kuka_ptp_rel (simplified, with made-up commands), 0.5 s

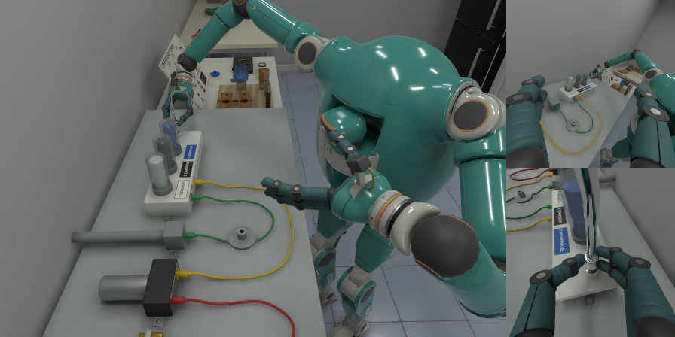R joints 35 111 -77 84 17 54 146, 371 -557 921, 58 55 -61, 70 -72 2, 14, tips 0 -15 145, 12 15 146, -12 16 146. L joints 47 43 10 104 -58 79 -113, 437 150 1204, 2 -100 -7, -97 -3 25, 126, tips 0 75 145, 12 -74 147, -12 -74 147. Torso joints 472. Base. Camera 767 467 1554, -45 -64 -63, -81 59 -2

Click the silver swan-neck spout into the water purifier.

R: PTP_REL {A1 -0.44, A2 -1.27, A3 -0.28, A4 -0.75, A5 0.45, A6 -0.25, A7 -1.06}
R: GRIP(0.0)
